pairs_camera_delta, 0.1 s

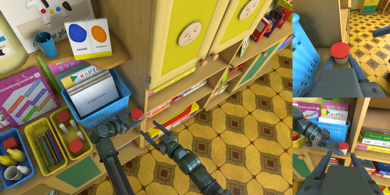R 12 136 976, -63 -48 61, 76 -56 34, 63. L -52 98 1064, 57 -20 80, 69 64 -33, 45. Camera 996, 4 -49 -87

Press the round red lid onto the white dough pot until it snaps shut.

R: position x=+1 y=+0 z=+1 rotation rx=-0.1 ry=+0.0 rz=+0.0 | L: position x=+2 y=-1 z=+0 rotation rx=+0.0 ry=-0.1 rz=+0.1 grip=-5
